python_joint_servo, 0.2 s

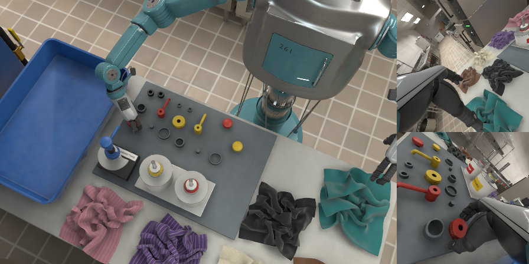R joints 33 58 -32 62 100 -64 -72, 465 -463 929, 0 0 -100, 62 78 0, 62, tips 15 8 124, 24 85 125, 6 86 125. L joints 85 80 -54 134 79 -89 52, 381 318 1244, 0 0 -100, -100 0 0, 96, tips 15 12 123, 21 -106 124, 4 -106 125. Torso joints 423. Base. Camera 868 -6 2198, -34 -16 -93, -43 90 0
right.servo_j([0.580, 1.009, -0.555, 1.083, 1.741, -1.120, -1.253])
right.gripper.move(0.062)
right.move_thumb(0.015, 0.008, 0.124)
right.move_index(0.024, 0.085, 0.125)
right.move_middle(0.006, 0.086, 0.125)
left.servo_j([1.491, 1.401, -0.942, 2.340, 1.387, -1.552, 0.902])
left.gripper.move(0.096)
left.move_thumb(0.015, 0.012, 0.123)
left.move_index(0.021, -0.106, 0.124)
left.move_middle(0.004, -0.106, 0.125)
torso.move(0.423)
base.move(0.000, 0.000, 0.000)

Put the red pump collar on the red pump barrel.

right.gripper.move(0.043)
right.move_thumb(0.015, 0.020, 0.124)
right.move_index(0.024, 0.074, 0.125)
right.move_middle(0.006, 0.075, 0.125)
